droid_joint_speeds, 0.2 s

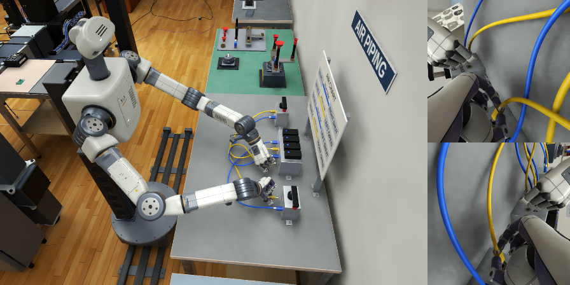R joints 53 35 -48 65 78 -50 -99, 745 -245 889, 70 -12 -70, 0 98 -17, 4, tips 18 32 107, 19 56 109, 7 46 62, -10 43 56, -22 42 51. L joints 57 -1 -51 52 43 -47 -71, 745 -68 888, 71 12 -70, 0 99 17, 3, tips 18 -33 107, 20 -56 108, 6 -46 62, -10 -43 56, -22 -42 51. Torso joints 710. Base. Camera 599 -877 1895, -9 68 -73, 99 10 -4

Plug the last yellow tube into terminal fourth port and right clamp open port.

[0.00, 0.00, 0.00, 0.01, 0.00, 0.00, 0.00, 1.00, 0.000, 0.000, 0.000, 0.000, 0.000, 0.000, 0.000, 0.000, 0.000, 0.000, 0.000, 0.000, 0.000, 0.000, 0.000, 0.00, 0.00, 0.00, 0.01, 0.00, 0.00, 0.00, 1.00, 0.000, 0.000, 0.000, -0.005, -0.001, 0.000, 0.000, 0.000, 0.000, 0.000, 0.000, 0.000, 0.000, 0.000, 0.000, 0.000, 0.000, 0.000, 0.00]
